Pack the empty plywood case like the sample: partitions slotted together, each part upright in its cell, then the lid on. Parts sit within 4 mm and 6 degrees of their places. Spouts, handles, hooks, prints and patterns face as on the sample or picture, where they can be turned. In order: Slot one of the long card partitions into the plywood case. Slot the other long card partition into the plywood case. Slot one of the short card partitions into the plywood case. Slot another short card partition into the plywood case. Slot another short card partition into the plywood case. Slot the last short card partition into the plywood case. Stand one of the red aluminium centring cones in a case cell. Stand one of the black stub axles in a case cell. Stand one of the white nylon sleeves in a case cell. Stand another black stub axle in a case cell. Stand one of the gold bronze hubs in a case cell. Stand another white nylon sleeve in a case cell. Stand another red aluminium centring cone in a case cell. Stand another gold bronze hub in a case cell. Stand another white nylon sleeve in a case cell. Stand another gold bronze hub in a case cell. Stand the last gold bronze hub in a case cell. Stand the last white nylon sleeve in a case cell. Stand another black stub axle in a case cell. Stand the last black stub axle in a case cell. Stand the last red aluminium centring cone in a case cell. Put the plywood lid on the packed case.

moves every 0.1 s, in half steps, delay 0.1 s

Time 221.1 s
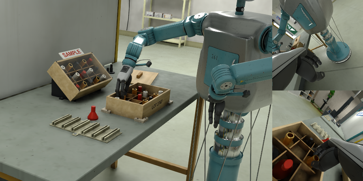C518 R496645672500600499453499411017t515531624i524563625m506563625e522589764 L583633576502600496500496400024t515473624i524434625m506434625e644565564

R500504500t500508498i499496499m500496499
Rt500501500i500500501m500499500
Rt500499500i500501500m500501500
Rt500499500i500502500m500502500
Rt500498500i500502500m500502500
Rt500498500i500503500m500503500
Rt500498500
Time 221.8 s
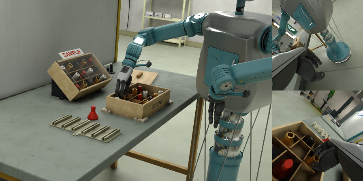C518 R496645672500600499453499411023t515528625i524567626m506566625e522589764 L583633576502600496500496400024t515473624i524434625m506434625e644565564

Rt500498500i500501500
R500490500
R500476500
R497458512500502500500t500498500i500501500m500502500
R491444529500506500500
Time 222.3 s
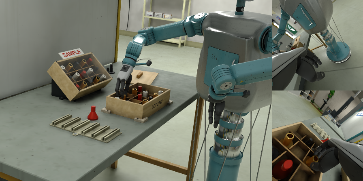C518 R496642672500600499453499412025t515527625i524567626m506567625e522588766 L583633576502600496500496400024t515473624i524434625m506434625e644565564

R481446553500512500500
R474462578500518500500
R467472593500520500500
R468476597500520500500
